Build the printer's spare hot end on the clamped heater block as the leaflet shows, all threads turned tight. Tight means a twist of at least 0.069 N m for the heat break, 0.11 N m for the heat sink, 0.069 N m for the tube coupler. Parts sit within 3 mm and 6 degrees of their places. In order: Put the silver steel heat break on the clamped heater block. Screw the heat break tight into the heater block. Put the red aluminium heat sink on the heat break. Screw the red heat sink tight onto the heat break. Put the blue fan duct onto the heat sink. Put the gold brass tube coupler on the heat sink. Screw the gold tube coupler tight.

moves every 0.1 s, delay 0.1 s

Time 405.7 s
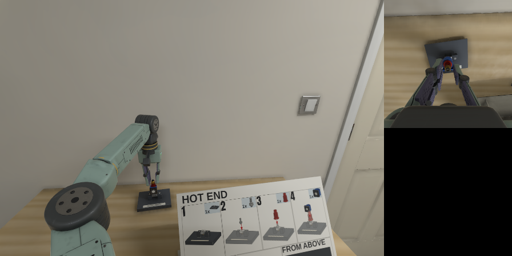C520 R459613405501600501600499505024e447568316

R500500500500456500500
R500500500500447500500
R500500500499445500500
R500500500499446500500
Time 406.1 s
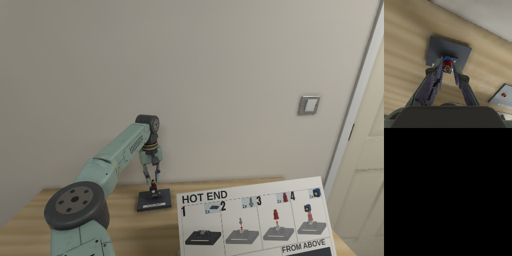C520 R459613405500600501584499554024e447568316

R500500500500445500500
R500500500501446500500
R499500499500446500500
R499500500500446500500
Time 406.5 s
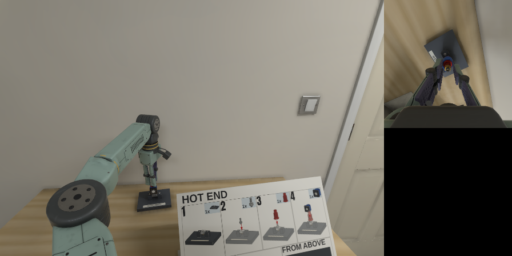C520 R459613405499600501519500598024e448567316

R500500500500445500500
R501499500500446500500
R500500500500446500500
R500500500500446500500
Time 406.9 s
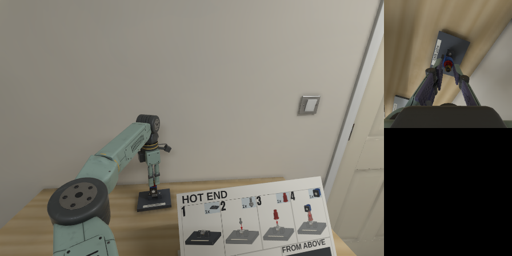C520 R459613405499600500442500582024e448566316

R500500500500446500500
R500500500500446500500
R500500500500445500500
R500500500501446500500
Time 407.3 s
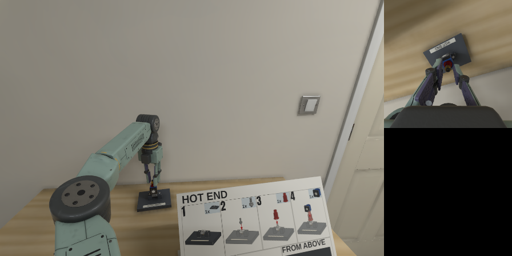C520 R459613405500600499401500516024e449565317

R500500500501447500500
R500500499500445500500
R500500500500446500500
R500500500500446500500
